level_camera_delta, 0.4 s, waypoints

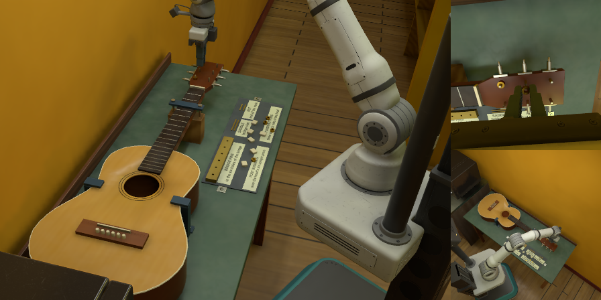R -35 795 1480, 0 100 0, 25 0 97, 12. Base. Camera 940, 3 61 79, 100 -5 0

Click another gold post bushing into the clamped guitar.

R498500501500500500488
